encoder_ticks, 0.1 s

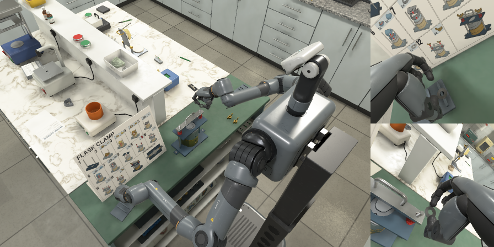R joints 36 38 -57 124 16 -92 72, 502 -39 1127, 1 -1 -100, 100 2 1, 8, tips 17 29 108, 25 63 109, 6 45 65, -13 42 58. L joints -20 51 -3 100 34 -40 25, 446 512 944, 0 0 -100, -98 -21 0, 17, tips 17 -23 107, 26 -70 109, 6 -44 75, -13 -40 67. Torso joints 867. Base. Camera -144 700 2180, 46 -44 -78, -69 -72 0
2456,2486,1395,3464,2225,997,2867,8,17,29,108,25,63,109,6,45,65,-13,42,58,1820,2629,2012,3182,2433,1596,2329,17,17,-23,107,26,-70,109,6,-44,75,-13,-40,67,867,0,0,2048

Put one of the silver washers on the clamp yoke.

2453,2473,1385,3452,2213,1007,2875,0,18,33,107,25,60,107,6,45,66,-13,42,58,1819,2628,2013,3183,2432,1595,2330,17,17,-23,107,26,-69,109,6,-44,75,-13,-40,66,867,0,0,2048
